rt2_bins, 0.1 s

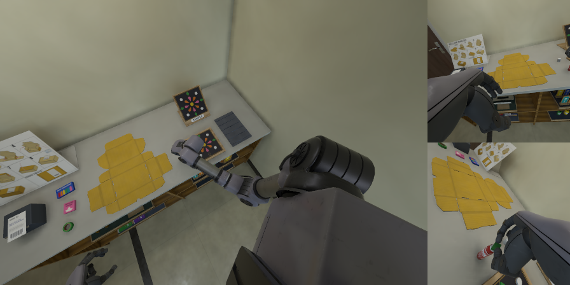R 505 -212 863, 0 0 -100, 99 17 0, 4, tips 15 31 109, 22 55 110, 5 45 63, -12 43 56, -28 40 50. L 440 282 1013, -7 -33 -94, -98 18 1, 50, tips 15 -14 124, 23 -79 125, 5 -79 125, -11 -41 66, -27 -38 59. Base. Head -60 65. Camera 190 -53 1660, 21 -37 -90, -87 -50 0

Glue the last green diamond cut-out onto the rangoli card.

0 128 128 127 128 128 128 255 128 128 128 128 128 128 128 128 128 128 128 128 128 128 128 128 128 128 128 128 128 121 128 128 128 128 128 128 128 128 128 128 128 128 128 128 128 128 128 128 128 128
